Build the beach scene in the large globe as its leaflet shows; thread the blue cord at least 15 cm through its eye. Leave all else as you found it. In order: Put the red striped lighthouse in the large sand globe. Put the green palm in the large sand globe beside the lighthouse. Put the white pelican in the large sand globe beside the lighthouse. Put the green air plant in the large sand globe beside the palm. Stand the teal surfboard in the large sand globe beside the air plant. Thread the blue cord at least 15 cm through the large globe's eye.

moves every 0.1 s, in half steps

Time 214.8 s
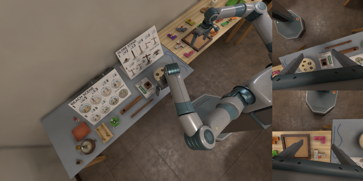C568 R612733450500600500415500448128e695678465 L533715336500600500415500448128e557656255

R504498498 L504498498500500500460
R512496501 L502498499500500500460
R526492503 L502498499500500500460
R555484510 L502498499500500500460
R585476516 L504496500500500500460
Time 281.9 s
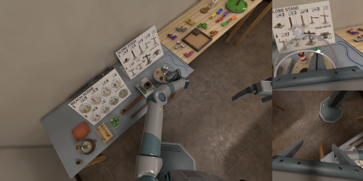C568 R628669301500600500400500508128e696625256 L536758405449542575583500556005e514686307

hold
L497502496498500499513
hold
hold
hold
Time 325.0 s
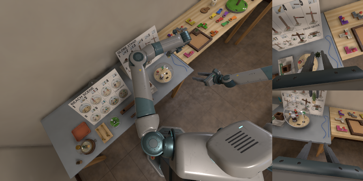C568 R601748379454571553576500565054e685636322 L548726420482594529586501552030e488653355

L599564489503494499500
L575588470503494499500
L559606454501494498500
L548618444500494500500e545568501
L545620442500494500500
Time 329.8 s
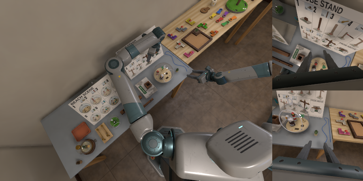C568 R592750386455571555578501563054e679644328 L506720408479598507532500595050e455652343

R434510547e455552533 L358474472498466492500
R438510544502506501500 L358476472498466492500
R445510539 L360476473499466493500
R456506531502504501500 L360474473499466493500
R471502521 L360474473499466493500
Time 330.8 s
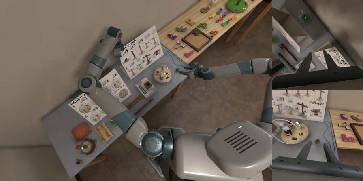C568 R576753397458571557581500559054e667651336 L448710398490599498485500599050e424652318

L384506479503464495500
L411540484503464495500
L439578490503464495500
L463610496503464495500
L478628499505464496500e495548497
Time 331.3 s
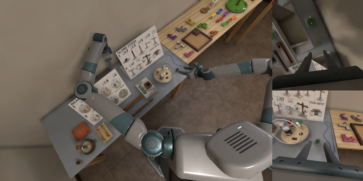C568 R576753397458571557580500559054e667651336 L427720395496600498458501591050e418657312

L486638501505462496500e499546502
R501498498 L487634500505464496500
L489626499504466497500
L491604500504472497500
L494576499504480497500
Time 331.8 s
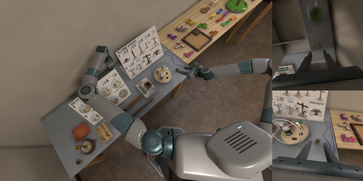C568 R576753397458571557580500559054e667651336 L424747396499600499437500578050e418666312

L496546498503488499500
hold
L501506498
hold
hold
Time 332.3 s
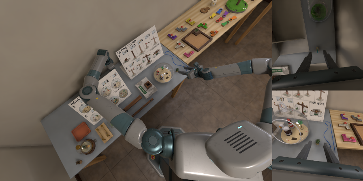C568 R576753397458571557580500559054e667651336 L423753396500600500433500575050e418669312

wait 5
R505498498
hold
hold
R504498497
hold
hold
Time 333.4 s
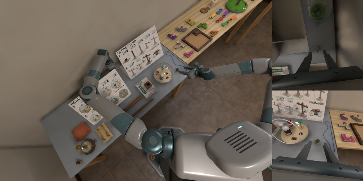C568 R577753397458571557580500559054e667651335 L423753396500600500433500575050e418669312

R497510505
R491522513
R482540525
R478550533
R478552533
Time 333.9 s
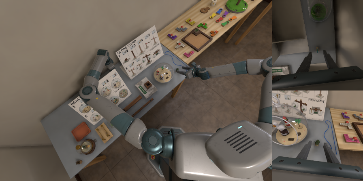C568 R574760402458571556580500559054e664656337 L423753396500600500433500575050e418669312

R478546529
R485532524
R489520517
R494512508
hold
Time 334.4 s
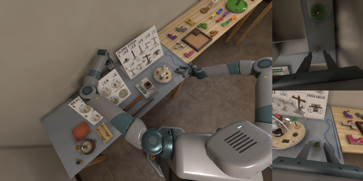C568 R571766406458571556580500559054e658662340 L423753396500600500433500575050e418669312

R500500500
hold
R503498499502500501460
R502498496500500500460
R502498496500500500460
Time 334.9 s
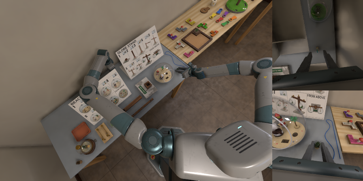C568 R571766406458571557580500559031e658663340 L423753396500600500433500575050e418669312

R502496496500500500490
R501496498500500500490
R501498498500500500490
R501498498
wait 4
R502490496
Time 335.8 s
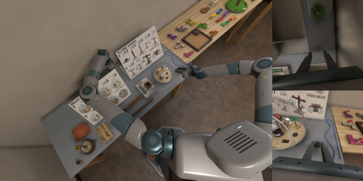C568 R571766406458571556580500559031e658663340 L423753396500600500433500575050e418669312

R502482492500502500500
R506470476501508498500
R507458456498516499500
R508450430498524499500
R508446409498530499500
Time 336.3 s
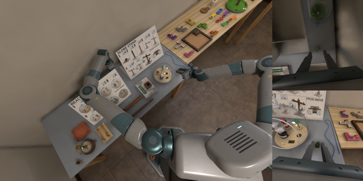C568 R572759399464571560586500552031e660658339 L423753396500600500433500575050e418669312

R499448395500534500500
R488454391502538501500
R469460393504538500500
R454466400506534501500
R440472418504528500500
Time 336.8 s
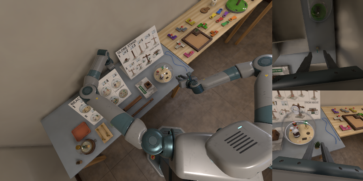C568 R568751380478570567595500531031e654658341 L423753396500600500433500575050e418669312

R435478436500522500500
R444484456
R461490472498508499500
R479494484
L504496497
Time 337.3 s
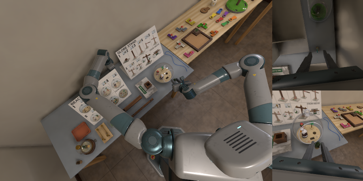C568 R557748371485571569598500521031e640660344 L423753396500600500433500575050e418669312

hold
hold
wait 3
R496498507
R490498515
R479500532
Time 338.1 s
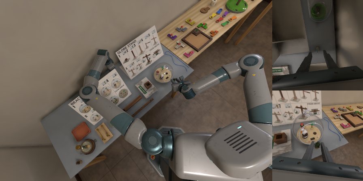C568 R556748372485571569598500521031e638660344 L424753396500600500433500575050e418669312

R470502543
R464504555
R462504559
R465508561
R468510560499498502500
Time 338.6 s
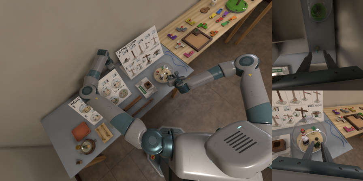C568 R549749383486571569598499521031e633661345 L423753396500600500433500575050e418669312

R475514555
R483516550
R491518543
R495518536
R497514528
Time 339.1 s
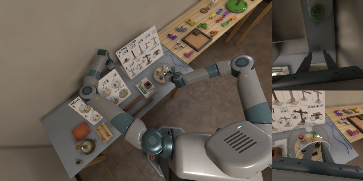C568 R545753393485571568598500522031e630664345 L424753396500600500433500575050e418669312

R499510520
hold
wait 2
R503498499
hold
hold
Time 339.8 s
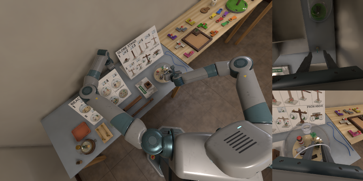C568 R545755396485571569598500522031e630665345 L423753396500600500433500575050e418669312

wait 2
R503500499500502500500
R503504499
R503508499
R504510497
R504512497
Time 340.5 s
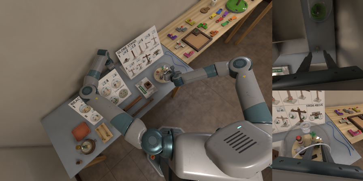C568 R545756397485571569598500521031e629666345 L423753396500600500433500575050e418669312

R502512496
R501512498
R501510498
hold
hold
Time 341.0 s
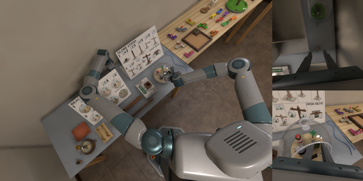C568 R545759397485571569598500521031e629668345 L424753396500600500433500575050e418669312

hold
R502502496500500500510
R501502498500500500509
R501500498
hold
R503494495
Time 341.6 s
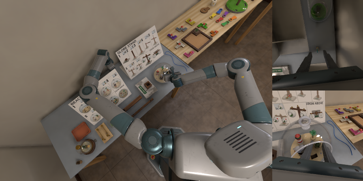C568 R545759397485571569598500521040e629669345 L424753396500600500433500575050e418669312

R503492490
R506486480e497486501
R508480468e502480501
R511470454e509478500
R514464440e509476500
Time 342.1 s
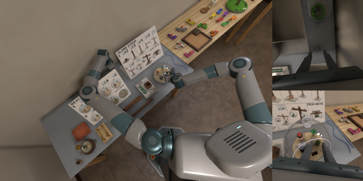C568 R546756392485571569598500521040e630666345 L423753396500600500433500575050e418669312

R515458429e513474500
R517456421
R521458418
R528466418
R532478427
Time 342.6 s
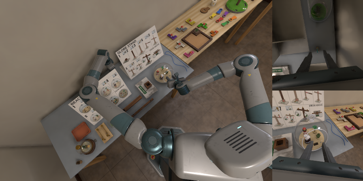C568 R549748377485571569598500521040e633660345 L423753396500600500433500575050e418669312

R531486442
R523494460
hold
hold
R505500496
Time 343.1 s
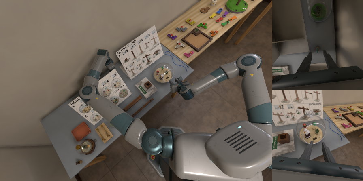C568 R553747370485571569598500521040e635660345 L424753396500600500433500575050e418669312

hold
hold
L502506496
L502518496
L500536496500502500500
L500546496500504500500
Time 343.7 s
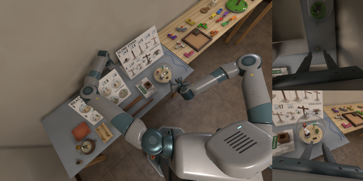C568 R554747369485571569598500521040e636660345 L423756396500600500434500575050e419670313

L502548496
L502544496
L502534496
L502522496
L502512496
